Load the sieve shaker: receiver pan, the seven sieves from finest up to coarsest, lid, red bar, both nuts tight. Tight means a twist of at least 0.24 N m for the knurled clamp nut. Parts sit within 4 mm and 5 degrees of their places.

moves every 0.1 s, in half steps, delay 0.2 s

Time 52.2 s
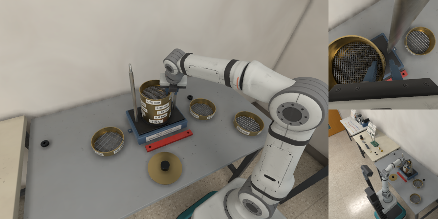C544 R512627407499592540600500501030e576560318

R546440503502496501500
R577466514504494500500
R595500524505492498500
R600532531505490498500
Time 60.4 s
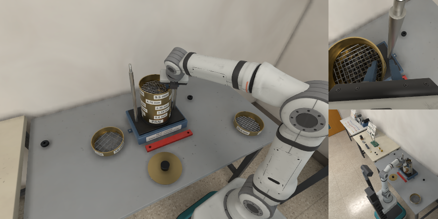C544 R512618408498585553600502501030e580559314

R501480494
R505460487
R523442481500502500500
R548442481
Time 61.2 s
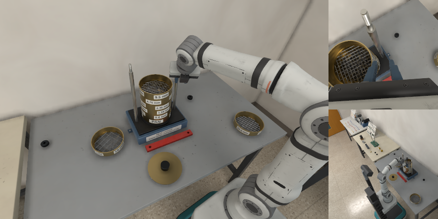C544 R524607403499585553600502499030e587558307

R604542490498510499500
R604546490498510499500
R604548490498510499500
R603548489498510499500
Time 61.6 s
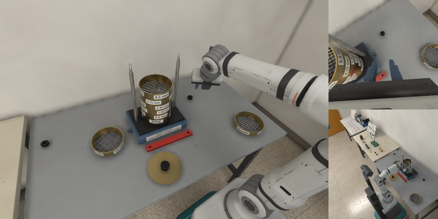C544 R546614401502585552600502493030e596558296

R603548489499508497500
R603548489499508497500
R604550490500510500500
R603550489500510500500
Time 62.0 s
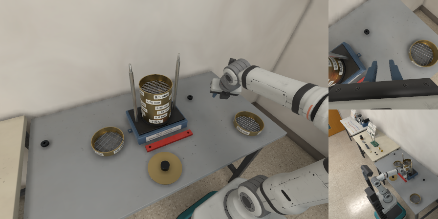C544 R571626398507586551599501486030e598560283

R603552489498510499500
R602552491499508497500
R602554491499508497500
R602554491498508499500
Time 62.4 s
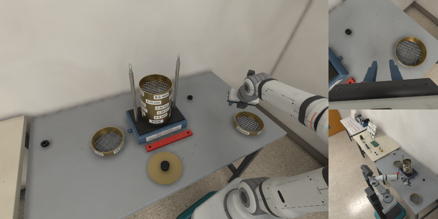C544 R589635396509586550598501480030e594561278

R602554491498510499500
R601554493498510499500
R601556493499508497500
R601556493499506497500
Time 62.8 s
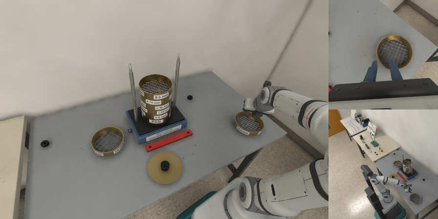C544 R610647394512587549597501474030e586561281

R595554494
R587550496500504500500
R564542500
R538530501
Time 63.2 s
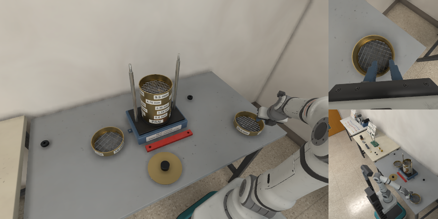C544 R630658393514587548596500471030e585559293

R517516503499500497500
R506506501
hold
hold
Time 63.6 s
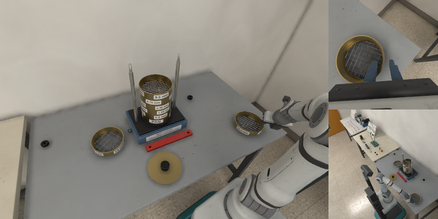C544 R637663393515587548595500470030e589558302

R504516509
R505532519
R509546526
R509546528
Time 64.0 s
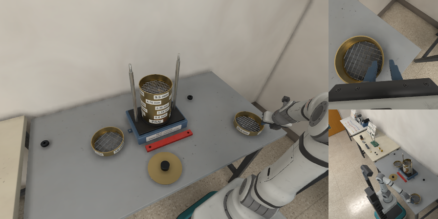C544 R637665394515587548596500470030e589558303

R508540523
R506530517
R502514508
hold
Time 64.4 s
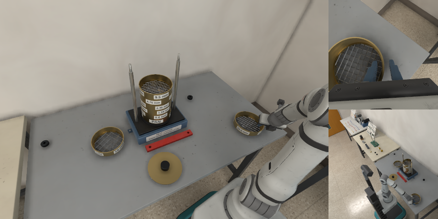C544 R639674399515587547595500470030e596558314

hold
R500500500500500500470
hold
hold
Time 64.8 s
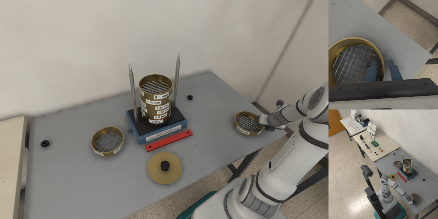C544 R639675400515587548595500470030e597559316

hold
hold
hold
R500496500
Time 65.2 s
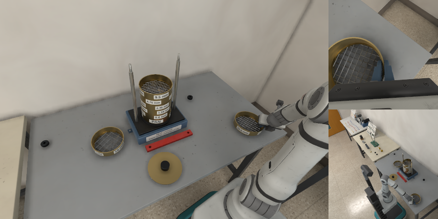C544 R639675400515587548596500470005e597559316

R499484497
R500466496
R498450495
R498442495
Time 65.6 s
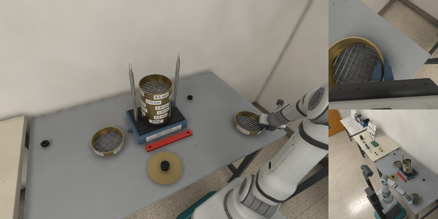C544 R639672400515587547596499470004e596558313

R498452496
R498466496
R498484499
hold
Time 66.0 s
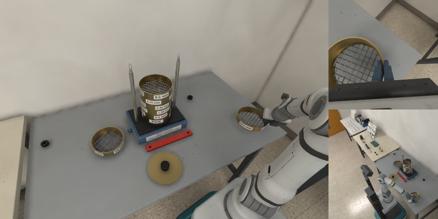C544 R639663399515587547595499470004e592558307

hold
R483482497
R464462495501498503500
R439444493501496503500
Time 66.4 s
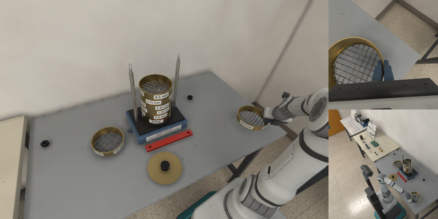C544 R639662399515587547595499470004e591558306

R423436493501496503500
R411432491502494501500
R407432489501492503500
R406432491501492503500
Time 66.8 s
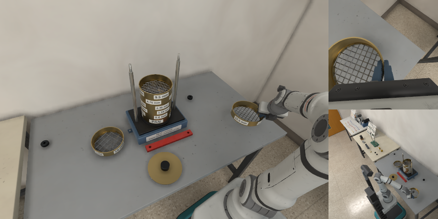C544 R626651397514587548596500472004e586558295

R406430491501492503500
R406432491501492503500
R411436491501492503500
R441458494
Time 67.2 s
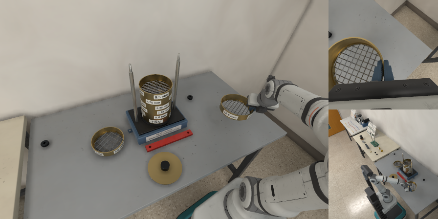C544 R607637395511587549598500478004e585561280

R476482498
hold
R499498502
hold
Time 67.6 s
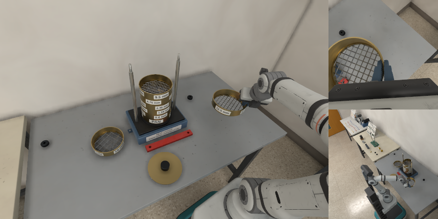C544 R597630394509587549598500481004e590562274

hold
R482488508
R461474517
R436462528499496502500
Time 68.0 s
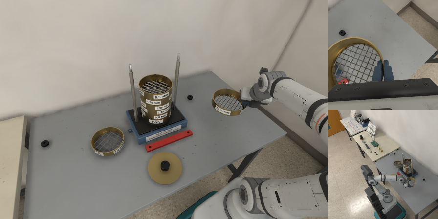C544 R597630394509587549598500480004e590562274

R420454535501494503500
R409446531501494503500
R406442520501494503500
R407438502501492503500
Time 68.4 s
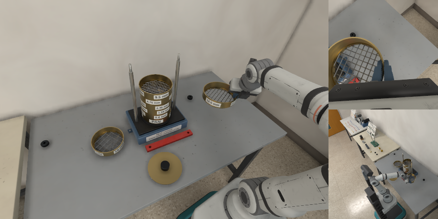C544 R583622400508587549598500483004e594561280

R407438486501490503500
R406442472501490503500
R402450465501492503500
R400462466499492502500
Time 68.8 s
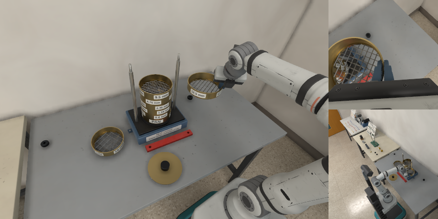C544 R561608398505587550599501489004e599560286

R395472470499490502500
R390482484499490502500
R389490497501492503500
R392500519501492503500
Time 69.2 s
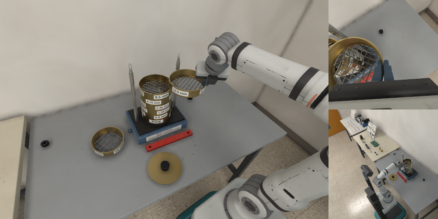C544 R543602393502587550600501494004e600559291

R398504539501492503500
R411508555499494502500
R428514563499496502500
R454516552
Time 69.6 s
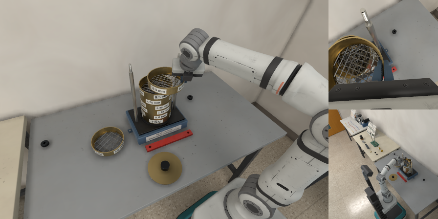C544 R521601398499587550600501499004e590558304

R475516536
R491508516
hold
hold
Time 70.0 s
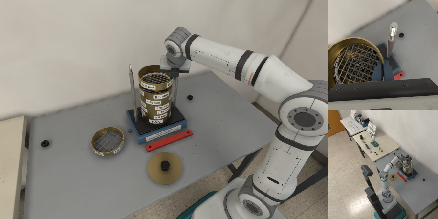C544 R512605407499587549600501500004e580559314

hold
R502510501
R503520499
R503522499
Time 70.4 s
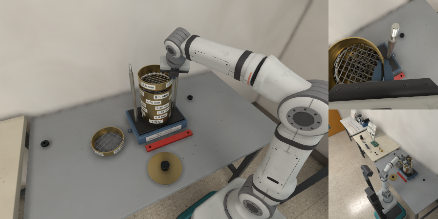C544 R512605408498587549600502500004e579559315

R501516498
R500512500
R500510500500500500526
hold
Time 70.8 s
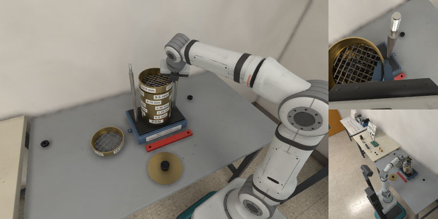C544 R512610408499587549600501500004e579559315

hold
hold
hold
hold
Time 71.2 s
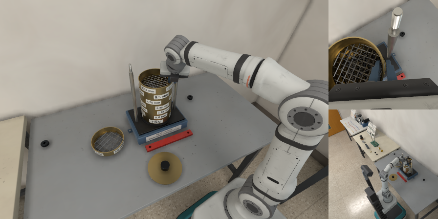C544 R512610408499587549600501500018e579559315

hold
hold
R500482496
R498462487
R493444468500496500500
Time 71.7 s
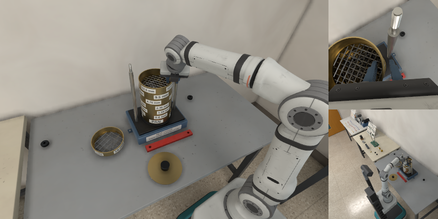C544 R512610408499587549600501500030e580559314

R482442451500494500500
R468454427503488499500
R456474411503482499500
R448498406503478499500
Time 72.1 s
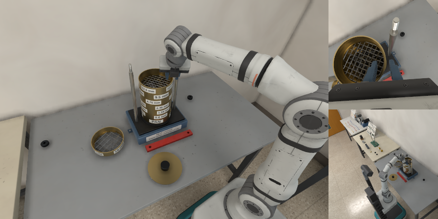C544 R511601402497587549600502503030e581559312

R441516414502474501500
R430540428502472501500
R426556444502472501500
R423570461502472501500
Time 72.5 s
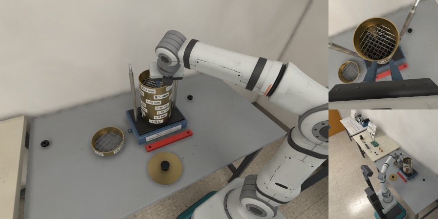C544 R500599384490586551598501517030e585558307

R427580475502474501500
R430586486502474501500
R432590494500476500500
R435590498502476501500
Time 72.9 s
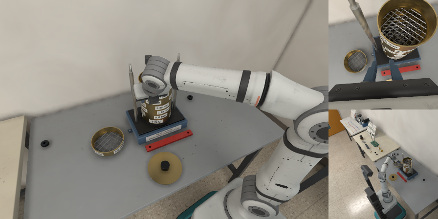C544 R485612375480585550593501536030e581558308

R435590502502478501500
R435588502501478503500
R433588501501480503500
R436590500502482501500
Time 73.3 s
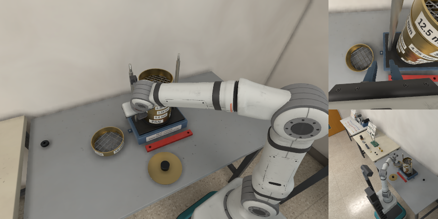C544 R471631374472584547586500551030e570560312

R441592503502484501500
R455590511501486503500
R473582515
R488562516
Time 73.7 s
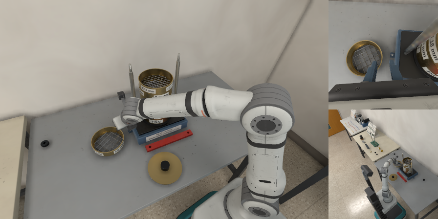C544 R457649374466583544578500562030e557565317

R497540514500498500500
R501518510
hold
R500500500
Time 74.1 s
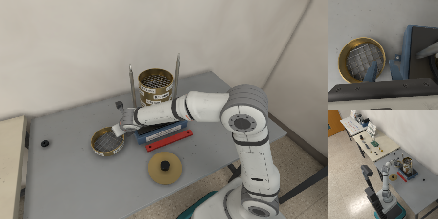C544 R454663377464583542576500565030e549568321

hold
R499502502
R496514507
R489528515
R484540521
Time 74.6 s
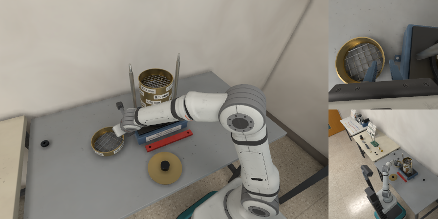C544 R454664378464583542576500565030e549569322

R482544524
R485538519
R490526513
R496512507
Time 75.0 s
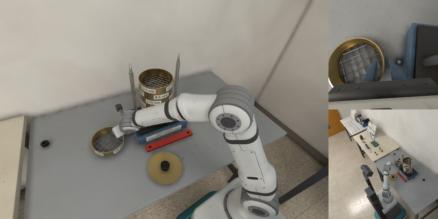C544 R451671382464583542576500565030e543572325

hold
hold
R500500500500500500470
hold
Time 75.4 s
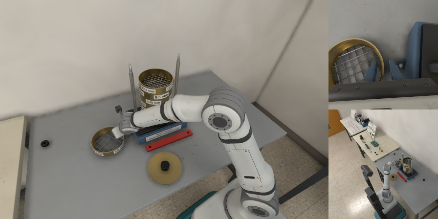C544 R449675384464583542576500565030e540574327

hold
hold
hold
hold
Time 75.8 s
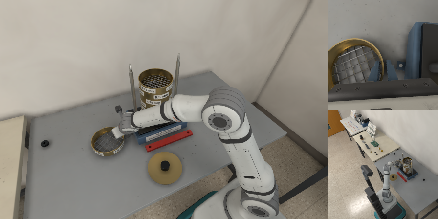C544 R449675384464583542576500565011e540574327

hold
hold
R500496500
R501482498
R504464498
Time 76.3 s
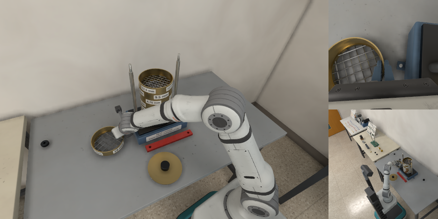C544 R449675384464583542576500565005e540574327

R505448496
R505442498
R505452498
R504466498
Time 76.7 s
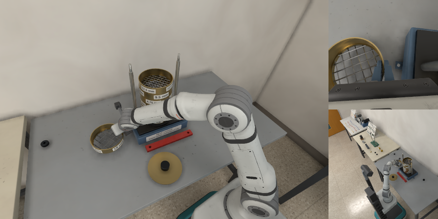C544 R450667383464583542576500565005e543572326

R501484498
hold
hold
R509478496499502502500
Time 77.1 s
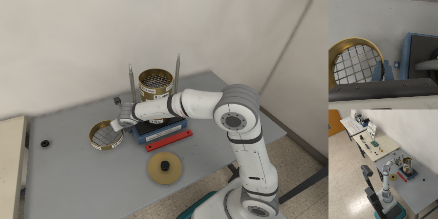C544 R451662383464583542576500565005e546570324

R520454489499504502500
R536426481499508502500
R546414480499512502500
R553406479499514502500
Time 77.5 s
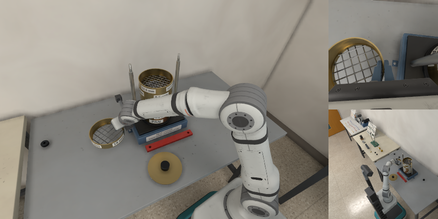C544 R453656381465583543577500564005e549568323

R557406480500516500500
R557404480500518500500
R557404480500518500500
R557404480499518502500
